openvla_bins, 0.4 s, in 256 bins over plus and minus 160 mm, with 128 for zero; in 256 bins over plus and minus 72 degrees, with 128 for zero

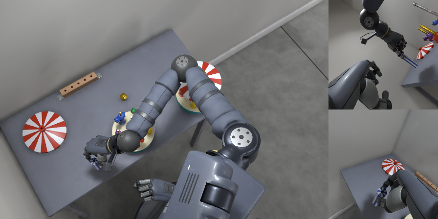R -251 188 1290, -19 61 77, -90 -42 11, 9, tips 15 31 124, 15 66 125, 7 44 64, -10 41 57, -22 41 52. L -89 291 1262, -81 34 48, 59 50 64, 25, tips 16 -19 107, 17 -75 107, 6 -43 74, -10 -40 66, -21 -39 59. Base. Camera 2216, 4 -35 -94

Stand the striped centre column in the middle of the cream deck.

157 81 91 129 124 121 0 128 128 128 128 128 128 128 129 127 128 129 127 128 128 128 128 128 128 128 128 128 66 128 128 128 128 128 128 128 128 128 128 128 128 128 128 128 128 128 128
